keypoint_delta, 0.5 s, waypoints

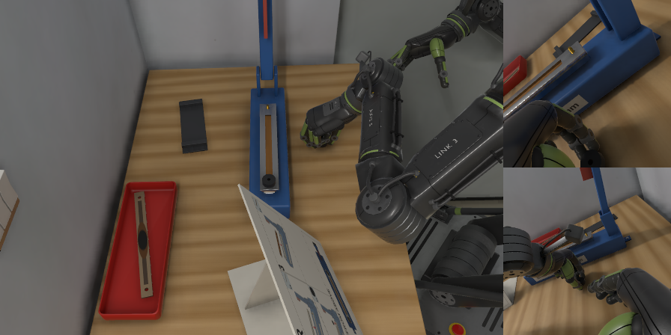R 331 707 809, -24 47 -85, -94 10 32, 96, tips 15 -12 123, 21 106 124, 4 106 125, -13 107 122, -28 104 102. L 123 820 740, 1 100 1, 100 -1 -1, 20, tips 15 -27 124, 24 -63 125, 6 -62 125, -10 -40 63, -21 -39 57. Base. Camera 839, -4 78 63, 100 5 0

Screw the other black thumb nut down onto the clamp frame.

R500500500499500501499500501t500500500 L431431532484501504514501498t501490498i499506499m500505499r500500495l501499497 B500500500
